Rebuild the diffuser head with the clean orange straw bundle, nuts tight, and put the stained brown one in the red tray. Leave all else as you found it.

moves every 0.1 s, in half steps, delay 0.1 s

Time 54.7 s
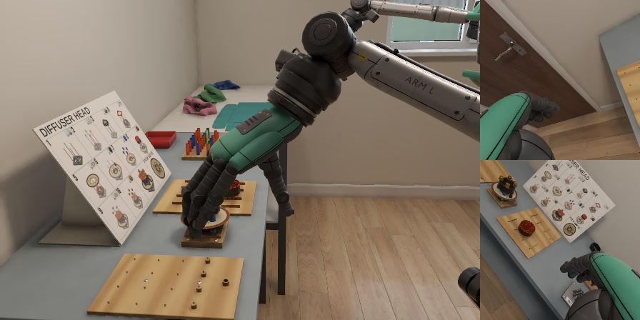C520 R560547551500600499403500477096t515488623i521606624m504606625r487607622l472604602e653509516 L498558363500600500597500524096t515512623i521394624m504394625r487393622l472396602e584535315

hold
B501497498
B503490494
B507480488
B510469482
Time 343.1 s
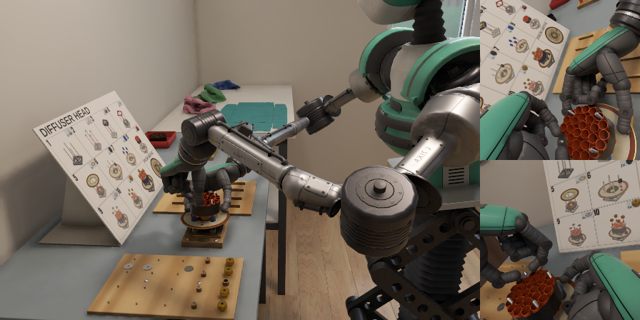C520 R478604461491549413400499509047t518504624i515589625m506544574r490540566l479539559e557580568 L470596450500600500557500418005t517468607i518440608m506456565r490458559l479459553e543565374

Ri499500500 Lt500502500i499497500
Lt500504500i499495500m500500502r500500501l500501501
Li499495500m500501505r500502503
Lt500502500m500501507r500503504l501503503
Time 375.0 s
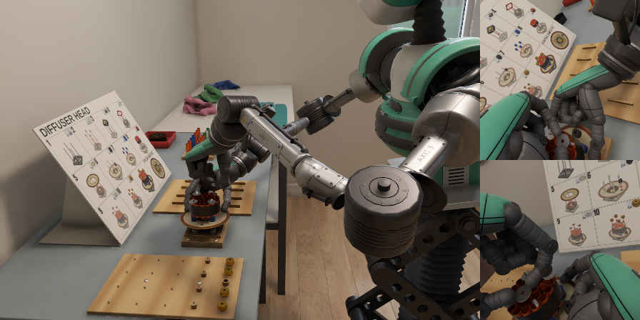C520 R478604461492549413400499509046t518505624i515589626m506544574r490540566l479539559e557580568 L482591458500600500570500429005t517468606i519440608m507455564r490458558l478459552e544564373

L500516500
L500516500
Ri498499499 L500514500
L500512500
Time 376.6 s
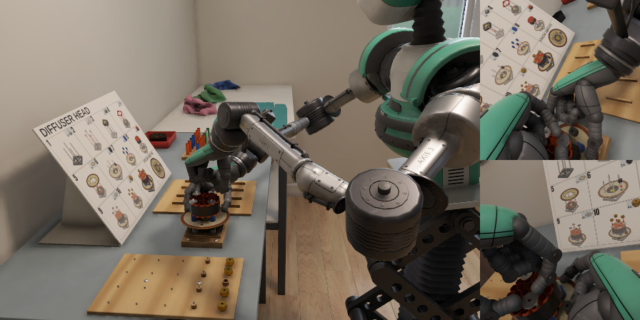C520 R478604461492549413400499509047t518504624i515589625m506544574r490540566l479539559e557580568 L482593458500600500570500429004t517467606i518440609m507455564r490458558l478459552e545565373

Rt499500500 L500480500
Rt499500501i498499501 L500490500
Rt499501501 L500500500
L498506499
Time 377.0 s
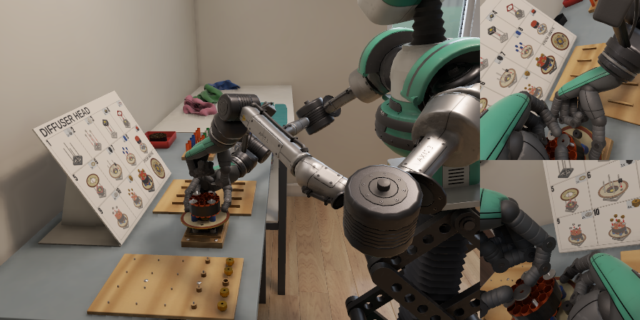C520 R478604461491549413400499509046t519505624i515589626m506544574r490540566l479539559e557580568 L482590458500600500570500429004t517467606i518440609m507455564r490458558l478459552e544564373

hold
Ri498499499
hold
hold
Rt498500500 L497506500
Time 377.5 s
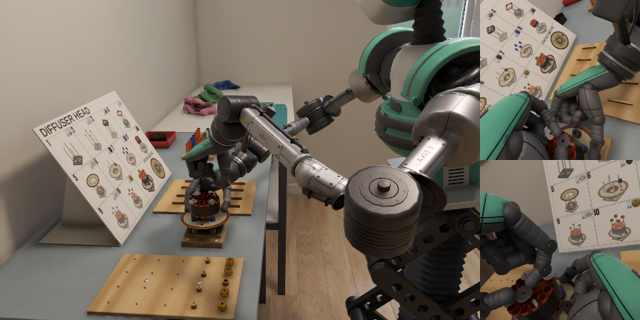C520 R478604461491549413400499509046t519505625i515589625m506544574r490540566l479539559e557580568 L482591458500600500570500429004t517467606i518440609m507455564r490458558l478459552e544564373

L496514499
Rt497500500i498499500 L497518500i501505497
L497514500
L500510500
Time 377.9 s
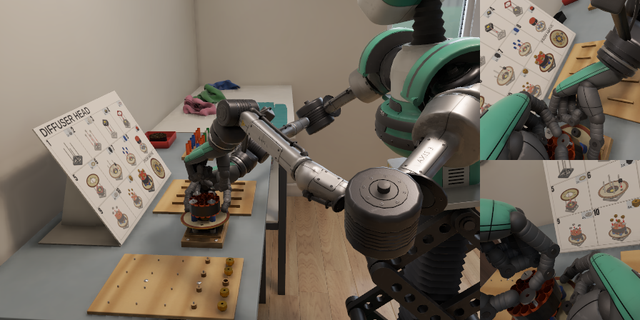C520 R478604461492549413400499509047t518505625i515589625m506544574r490540566l479539559e557580568 L482593458500600500570500429004t517467606i518440609m507455564r490458558l478459552e544565373

L500504500
hold
Rt497501499
hold
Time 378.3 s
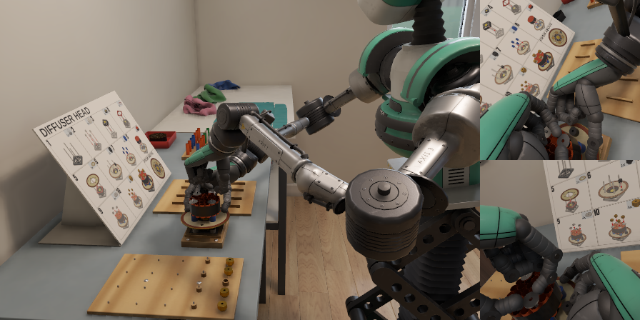C520 R478604461491549413400499509047t518505625i515589625m506544574r490540566l479539559e557580568 L482594458500600500570500429005t517467606i518440609m507455564r490458558l478459552e545565373

L499502502
Ri498500500
L499506502
L500506500
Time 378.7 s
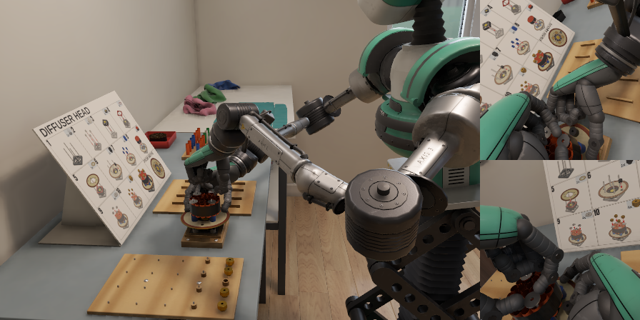C520 R478604461492549413400499509047t517505624i515589626m506544574r490540566l479539559e557580568 L482594459500600500570500429005t517467606i518440609m507455564r490458558l478459552e545565373

Ri498499499 L500508500
Rt498501500 L498508499
Rt498501501
Rt499501501
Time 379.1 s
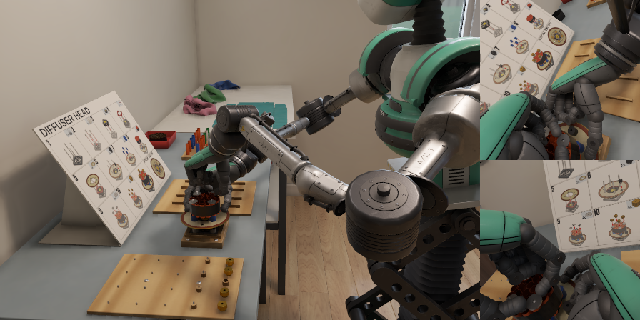C520 R478604461492549413400499509047t517505624i515589625m506544574r490540566l479539559e557580568 L482596458500600500570500429005t517467606i518440608m507455564r490458558l478459552e545566373

L500500500
Ri498499500
hold
Lt500499499i500503498
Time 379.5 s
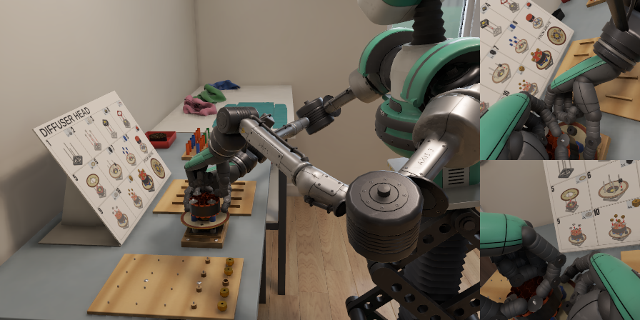C520 R478604461492549413400499509046t518505625i515589625m506544574r490540566l479539559e557580568 L482596458500600500570500429005t517467606i518440608m507455564r490458558l478459552e545566373

Ri499499501 Lt500499500i500501500
Lt500501500i500499500
Lt500502500i500498500
Lt500503500i500497500
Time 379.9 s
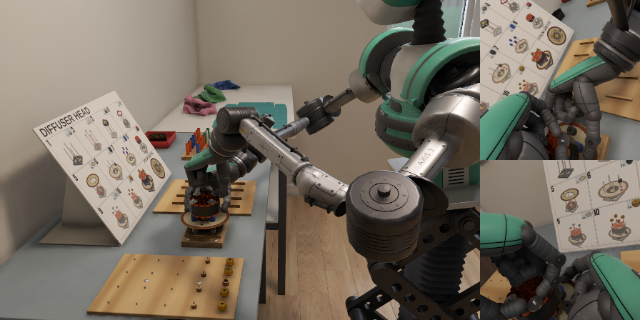C520 R478604461491549413400499509046t518505625i515589626m506544574r490540566l479539559e557580568 L482596458500600500570500429006t517468606i518440608m507455564r490458558l478459552e545566373

Rt499500500 Lt500505500i499494499m500501504r500500502l500501502
Lt500503500m500500506l500501504
Lm500500506r500501506l500501503
Li500499500m500500505
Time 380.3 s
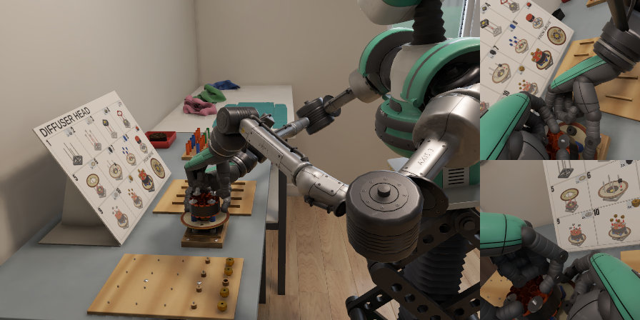C520 R478604461491549413400499509046t519505625i515589626m506544574r490540566l479539559e557580568 L482596458500600500570500429012t517472606i517434608m507456569r490458559l478460555e545566373

Ri498499499 Lm500501504r500501505l500500502
Rt498499499 Lr500501503
Lr500500502
Ll501500502
Lm500500501l501501502
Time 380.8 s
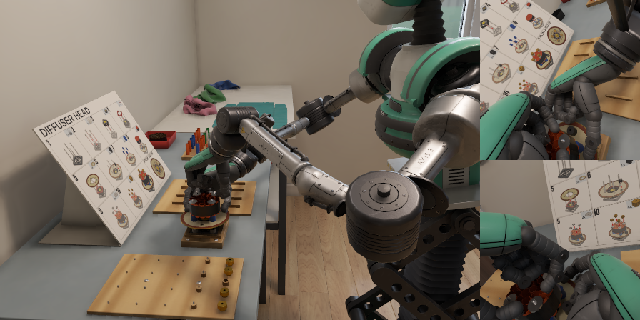C520 R478604461492549413400499509047t519505624i515589625m506544574r490540566l479539559e557580568 L482596458500600500570500429012t517472606i517434608m507457574r490460566l478460557e545566373

Rt497500500 Ll501500501
L500494500l500500501
Rt497501501 L500476500l500500501
Rt498501501 L499458502e490480499
L497446500
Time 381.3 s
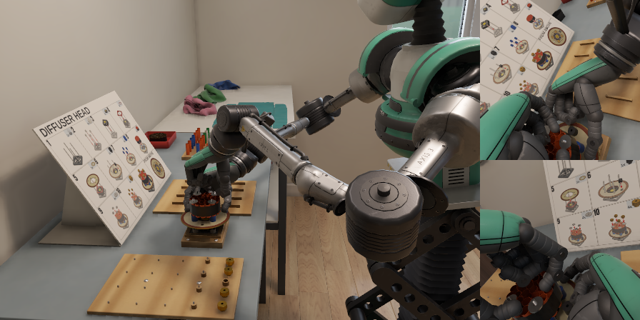C520 R478604461492549413400499509047t518504624i515589625m506544574r490540566l479539559e557580568 L482593458500600500570500429012t517472606i517434608m507457574r490459566l479461559e544564373

L498444499
L500450500
L500464500
Ri497500501
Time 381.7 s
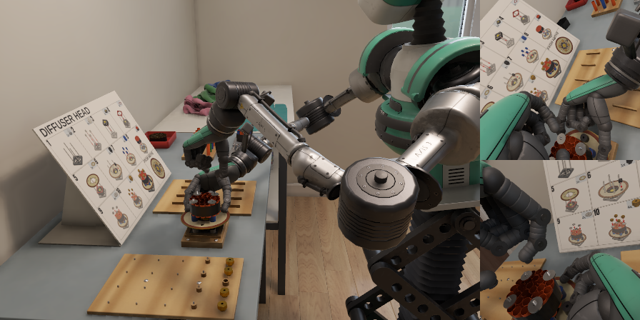C520 R478604461492549413400499509046t518505625i515589625m506544574r490540566l479539559e557580568 L482582458500600500570500429012t517472606i517434608m507457574r490459566l479461560e542560374

L500496500
hold
L497500500
Rt498500499i498500499
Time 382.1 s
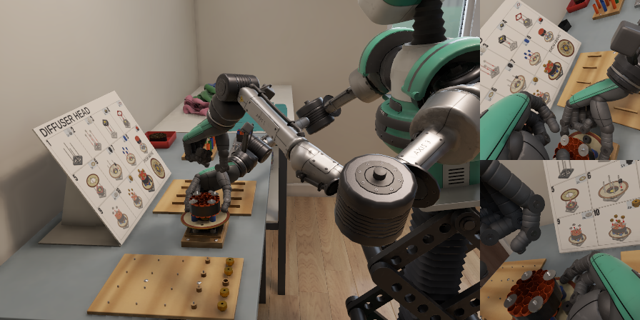C520 R478604461491549413400499509046t518505625i514589626m506544574r490540566l479539559e557580568 L482581459500600500570500429012t517472606i517434608m507457574r490459566l479461560e541560374

hold
L500500500
Lt500502503i500497505m499500503
Ri499500499 Lt501512513i500486515m499496520
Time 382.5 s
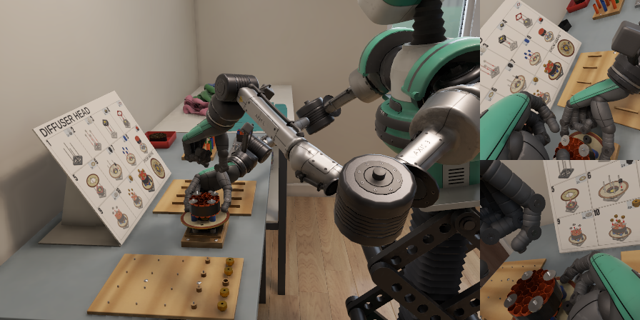C520 R478604461492549413400499509046t518505624i514589625m506544574r490540566l479539559e557580568 L482581459500600500570500429013t517472607i517433609m506457575r490459566l479461560e541560374

Lt502527518i502471517m498481540
Lt501534514i505467511m500450546
Lt498528505i506476502m500441531
Ri498499501 Lt496515499i505489498m502458511
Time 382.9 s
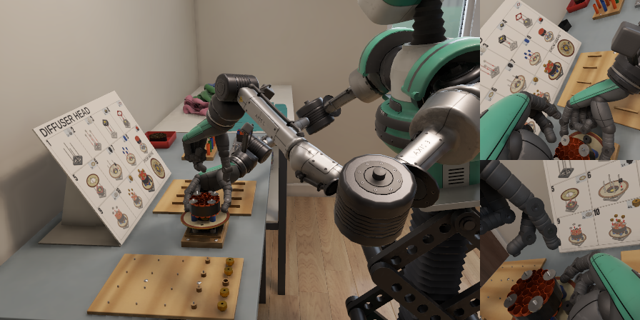C520 R478604461492549413400499509047t518505624i515589625m506544574r490540566l479539559e557580568 L482581459500600500570500429073t519502625i520400626m504427621r490459566l479461560e541560374

Lt497506498m501479500
Rt499500501 Li501497499
hold
L500500487500496500500t500491501i500503500m500508500
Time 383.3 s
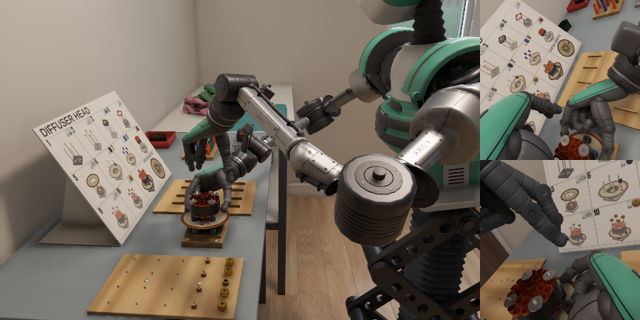C520 R478604461492549413400499509046t518505624i515589626m506544574r490540566l479539559e557580568 L482581459500600500570500429096t515511623i523397625m506395625r490459566l479461560e541560374

L503500463500490500500t500485501i500510500m500513500
L504500436500482500500t500484501i500511500m500512500
L508500413500476500500t500487500m500512500
L509500400500472500500t499487500i500507499m500512500
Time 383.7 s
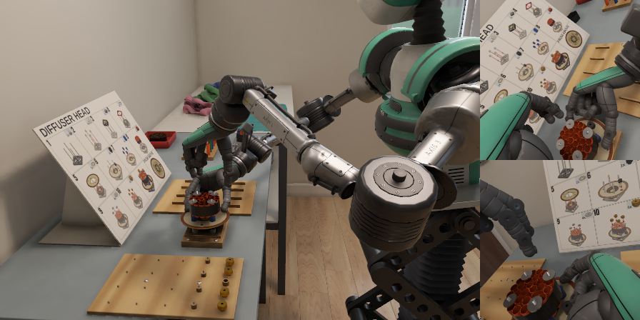C520 R478604461492549413400499509046t519505625i515589626m506544574r490540566l479539559e557580568 L483581447500600500578500437072t515495624i523408626m506408625r490459566l479461560e549558366

L508500394500470500500t500486500i500511500m500512500
Ri499500499 L507500393498468499500t500486500i500512500m500512500
L508500394498468499500t500490500i500512500m500512500
Rt498499499 L508500394500468497500t500492500i500512500m500512500
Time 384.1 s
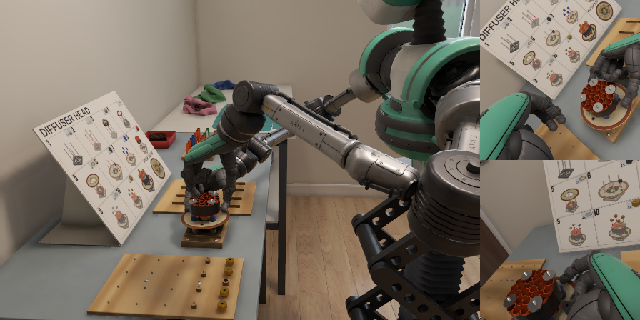C520 R478604461492549413400499509046t518505625i515589625m506544574r490540566l479539559e557580568 L485581425500600500590500456042t515479624i523421625m506424625r490459566l479461560e564550354

L508500394500470500500t500499500i500511500m500505500
L508502394500470500500t500498500i500505500m500504500
Ri498500500 L510508396498470499500t500501500m500501500
Rt498499500 L509524403498470499500t500495499i500501499m500504499r500500499l500500498
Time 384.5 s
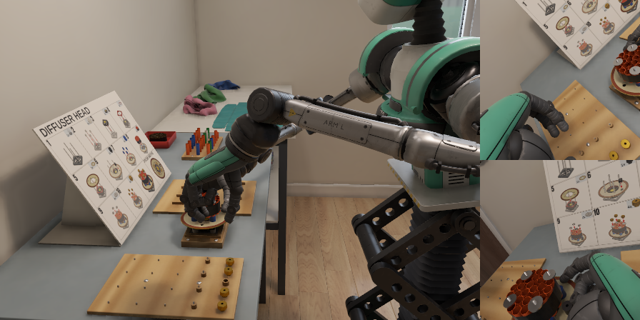C520 R478604461492549413400499509047t518505624i515589625m506544574r490540566l479539559e557580568 L487582403500600500597500477032t515477624i523430625m506431625r490459566l479461560e580537348

L507548414500474500500t500501500i500501500m501500500r500501500l501500500
L505572439500482500500t500497500i500503500m500502500r500500499l500500499
Rt498500500 L501590467t500500501i500501501m500499501r500500501l500500501
Ri498499500 L501590490t500497500i500501500m500501500
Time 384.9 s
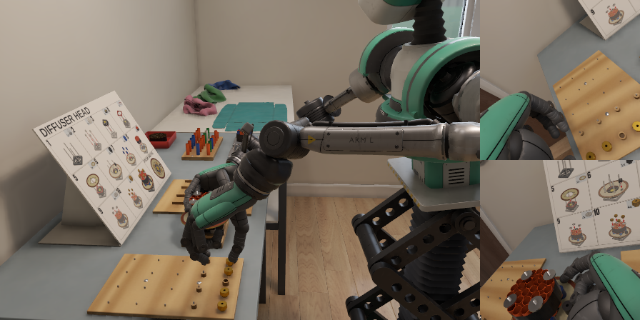C520 R478604461492549413400499509047t518504624i515589625m506544574r490540566l479539559e557580568 L488595390500600500600500490028t515475624i523432625m506432625r490460565l479461559e586531347

L500574500t499500500m500499500
L500548503t500501500
L502522501t500501500
hold
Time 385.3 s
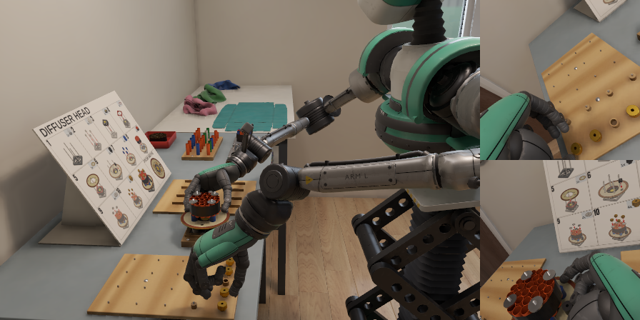C520 R478604461492549413400499509047t518504624i515589625m506544574r490540566l479539559e557580568 L488606390500600500599500490028t515475624i523432625m506431625r490460566l479461560e584534347

Rt498501500
hold
L499508502
L499522504
Rt498501501 L500530506
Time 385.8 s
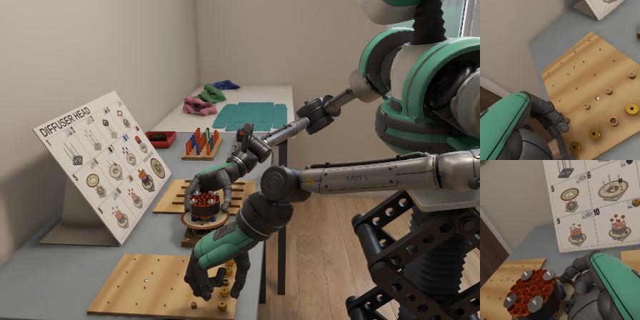C520 R478604461492549413400499509047t518504624i515589625m506544574r490540566l479539559e557580568 L489607390500600500599500490028t515475624i523432625m506431625r490460566l479461560e583535347

L499528504
L499520502t500494500i500505500m500505500
Rt498501500 Lt500490500i500510500m500511500
Lt500496499i500502499m500502499r500500499
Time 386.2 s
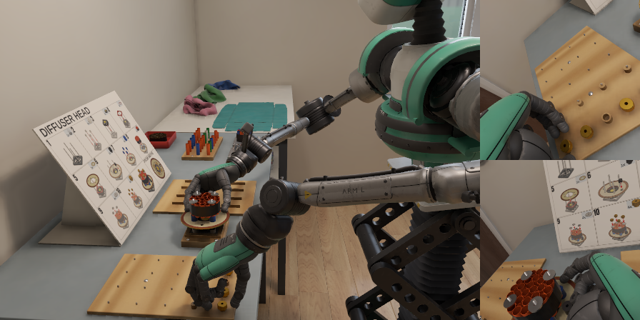C520 R478604461492549413400499509046t518505625i515589625m506544574r490540566l479539559e557580568 L489612391500600500599500490023t515472624i523434625m506433625r490460566l479461560e582537347

Ri498499501 Lt500499500i500501500m500501500r499500500
Lt500497500i500503500m500503500
Lt500496500i500503500m500504500
Lt500499500i500501500m500501500
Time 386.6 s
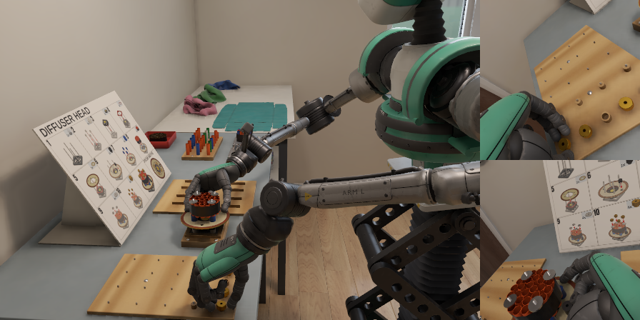C520 R478604461491549413400499509046t518505625i515589626m506544574r490540566l479539559e557580568 L489612391500600500599500490014t515467624i524439625m506439625r490460566l478461560e582537347

Lt500499500i500501500m500501500
Ri498500499 Lt500495499i500503500m500503499r500500499l501500499
Lt501492498i500505499m500505499r500500497l501500497
Lt500494498i500503499m500503499
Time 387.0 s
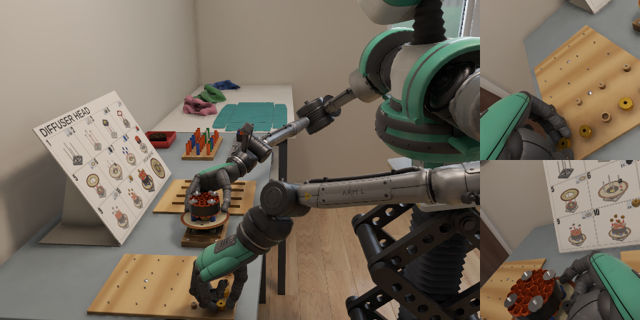C520 R478604461491549413400499509046t518505625i515589626m506544574r490540566l479539559e557580568 L489612391500600500599500490010t515466624i524441625m506440625r490460566l479461559e582537347

Rt498500499 Lt500494498m500503499r500500497
Lt500493498i499503499m500504498r500500497l501500497
Ri498499499 Lt501492498
Lt501491498i499505499m500505498r500500497
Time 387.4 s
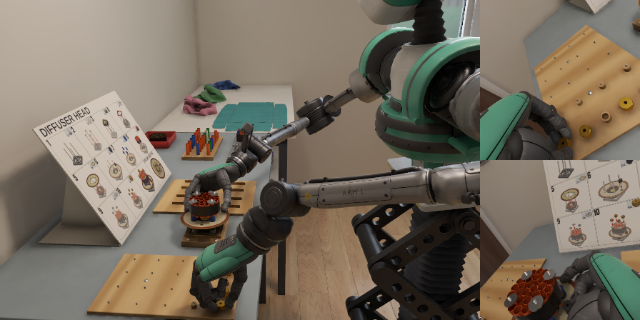C520 R478604461492549413400499509047t518505624i515589625m506544574r490540566l479539559e557580568 L489612391500600500599500490009t515465624i524441625m506441625r490460562l479461556e582537347

L500496500t500491497r500499497l500500498
Ri498498500 L500484500500498500500t500491497i499505498m500505498l500500498
L499468502500490500500r500499497l500499498
L498454506500470500500t500490497m499506498l500499498
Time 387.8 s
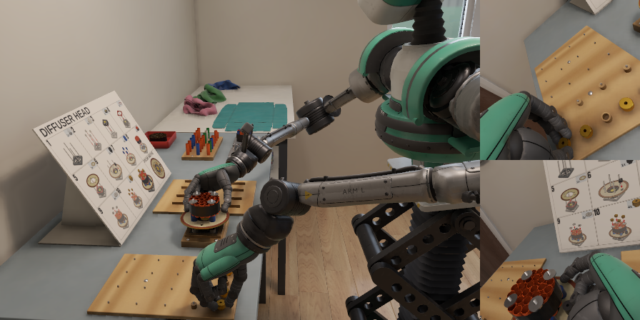C520 R478604461492549413400499509047t518505624i515590625m506544574r490540566l479539559e557580568 L489611391500600500600500490008t516464624i524442625m506441625r490459559l479461553e583536347

L497442513498448499500r500499498
L496428520498420499500t500489496l500499499
Rt498500501 L494416529498402499500t500488496i499506498m500507497r500499499l500499499e428570520
L494418542498394499500r500499499e387580544
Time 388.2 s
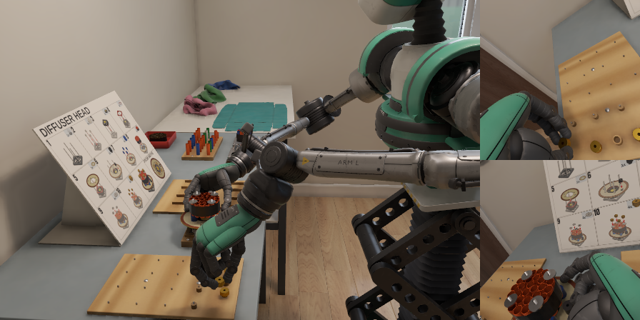C520 R478604461492549413400499509047t518505624i515590625m506544574r490540566l479539559e557580568 L488597394500600500594500534007t516464624i524442625m506441625r490458557l478459551e576543349

Ri498497501 L493428555498400499500r500498499e365574567
L495452553498424499500e385548568
L497476547498452499500e419498549
Rt498501500 L498490540498468499500e440448531
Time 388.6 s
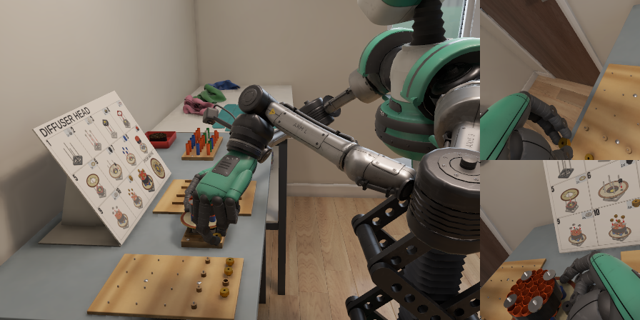C520 R478604461492549413400499509047t518504625i515588626m506544574r490540566l479539559e557580568 L487585403500600501556500583007t516464624i524442625m506441625r490457556l478459551e554552360

L497492534498472499500e450424526
L496492533498472499500e453424531
Ri498499499 L495492537500470497500e455428535
L495496561501458498500e439422563
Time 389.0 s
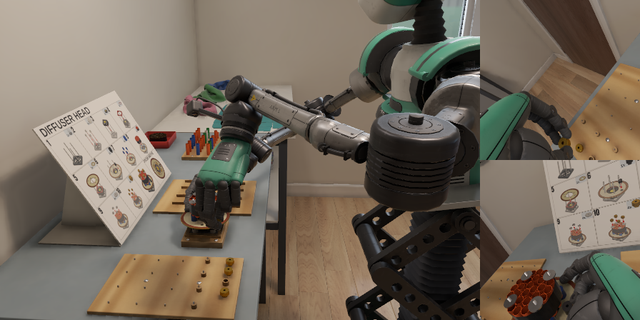C520 R478604461491549413400499509046t518505625i515588626m506544574r490540566l479539559e557580568 L487583411500600500538500592007t516464624i524442625m506441625r490457556l478459551e544537366

Rt498500499 L492498587500446500500e426422594
L489494603497438500500e425428620
L491498607498436499500e436448629
L491498610500436500500e450462631
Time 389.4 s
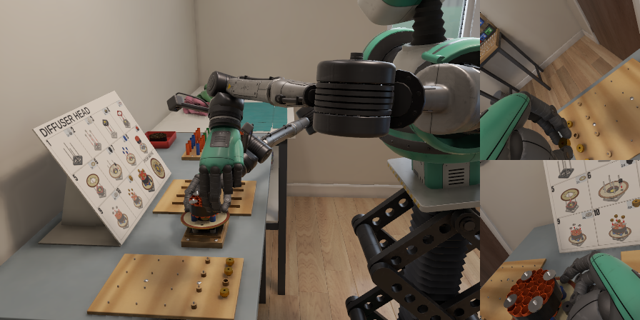C520 R478604461492549413400499509047t518504624i515589625m506544574r490540566l479539559e557580568 L485583429500600499500501600007t516464624i524442625m506441625r490457556l478459551e529523389

Rt498501500 L493502607502438501500e461480627
L494502591502448501500e479478608
Re500496500 L496502570501460498500e499448604
L495498556501466498500e516428608
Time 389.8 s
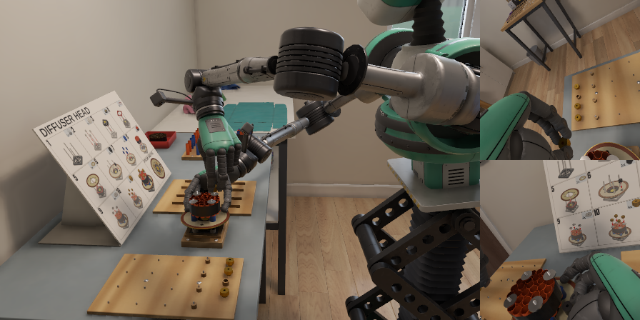C520 R478604461492549413400499509047t518504624i515588625m506544574r490540566l479539559e557579568 L483583449501600499461501592007t516464624i524442625m506441625r490457556l478459551e524516413

L494502547502470501500e519446602
Ri499499500 L495510540502476501500e515474581
L497514526502484501500e509492552
Rt499501500 L498510512
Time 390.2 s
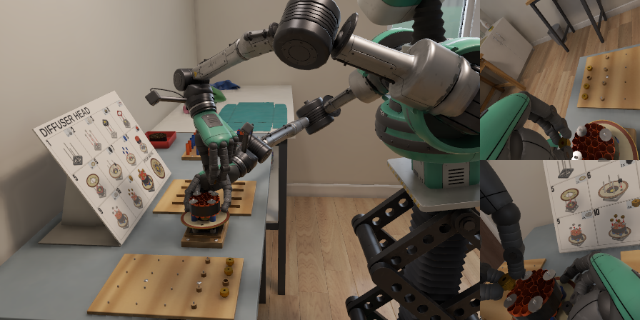C520 R478604461492549413400499509046t518505624i515589625m506544574r490540566l479539559e557580568 L482584458500600499445501583007t516464624i524442625m506441625r490457556l478459551e526508428

Rt499501501
hold
hold
Ri498500500 L502512501
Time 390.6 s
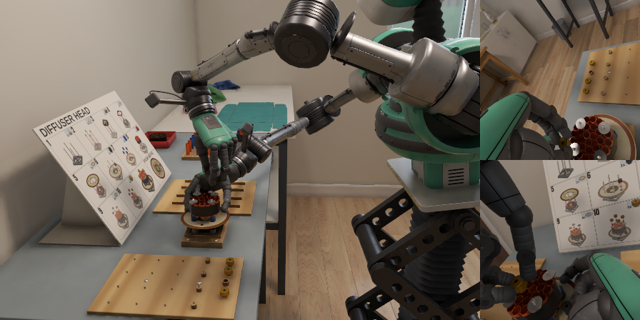C520 R478604461491549413400499509046t518505625i515588625m506544574r490540566l479539559e557580569 L482585460500600500442500582007t516464624i524442625m506441625r490457556l478459551e527509431

L504522501e499504504
L504524501e499504507
L502516501e499504507
Rt498500499 L500514500t499489496m500508496e499506502
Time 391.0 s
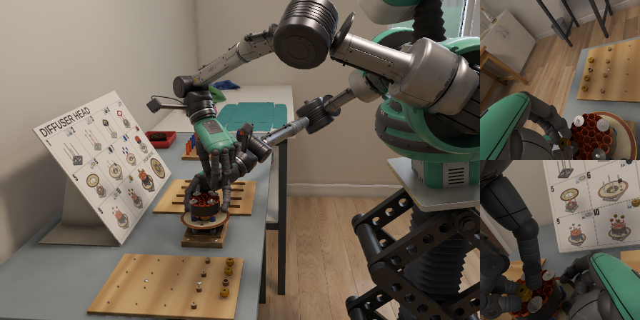C520 R478604461492549413400499509046t518505625i515589625m506544574r490540566l479539559e557579569 L483589460500600500442500582007t516464624i524442625m506441625r490457556l478459551e526510432

L500510500e499504502
L500508500e500502503
L500506500
Rt498500500
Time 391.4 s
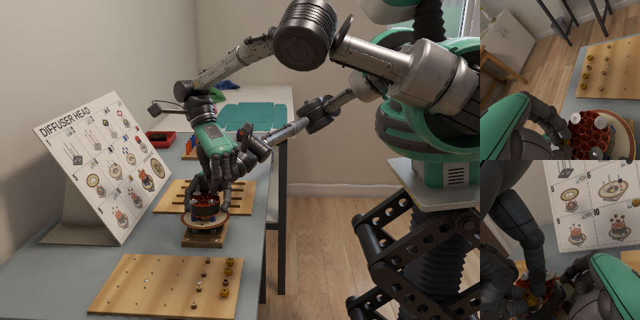C520 R478604461492549413400499509046t518505624i515589625m506544574r490540566l479539559e557580569 L483591460500600500442500582004t515463623i524444624m506443624r490456556l478459551e526510432

Ri498500500
L500502500t500487496i499503499m500505498
hold
L500502500500508500500
L501502498500548500500e493500474
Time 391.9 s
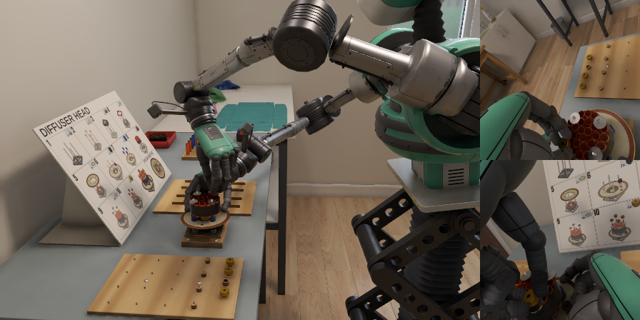C520 R478604461491549413400499509046t518505624i515589626m506544574r490540566l479539559e557580569 L483591460500600500442500582007t515465624i524443625m506442624r490456556l478459551e526510432

L501502498501594498500e492498441
Ri498501500 L501500498501620498500e493498421
L501500498500626500500e500492419
L500500497500628500500
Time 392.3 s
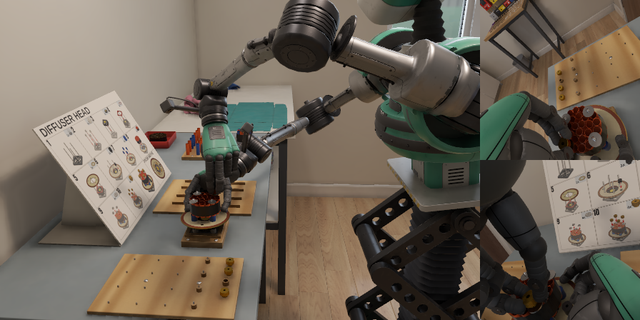C520 R478604461492549413400499509046t518505624i515589626m506544574r490540566l479539559e557580569 L483591460501600500504500600007t515465624i524443625m506443624r490456556l478459551e526509419

L500500497500628500500
L500500494500626500500e528470408
L500500494500626500500
Rt498499501 L500500494500626500500e534512379
